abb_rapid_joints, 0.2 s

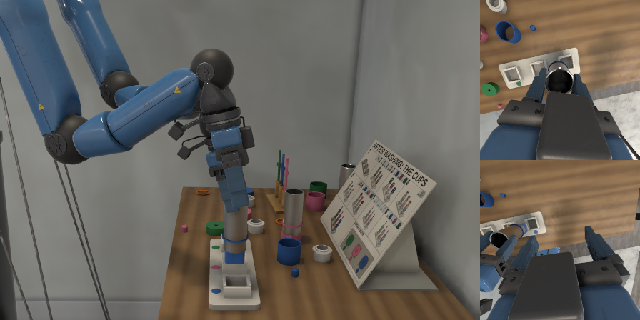R joints 17 14 110 0 -110 -17, 524 -353 291, 24 -8 -97, -1 -100 8, 94. L joints -44 32 67 -6 -83 22, 531 -189 212, 27 -12 -96, -38 -93 0, 51. Torso joints 818. Base. Camera 474 -1197 586, 6 96 -27, 100 -5 3
T_ROB_R: MoveAbsJ [17.1,14.3,110.0,-0.2,-109.8,-17.1], vmax, fine, tool0;
T_ROB_R: g_MoveTo 94.0;
T_ROB_L: MoveAbsJ [-44.2,32.0,66.6,-6.1,-82.5,21.8], vmax, fine, tool0;
T_ROB_L: g_MoveTo 51.4;
Set_torso [818.0];
Set_base [0.0,0.0,0.0];

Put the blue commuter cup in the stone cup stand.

T_ROB_R: MoveAbsJ [17.0,14.3,110.0,-0.2,-109.9,-17.0], vmax, fine, tool0;
T_ROB_L: MoveAbsJ [-46.0,37.0,56.5,-6.6,-77.5,23.8], vmax, fine, tool0;
T_ROB_L: g_MoveTo 40.0;
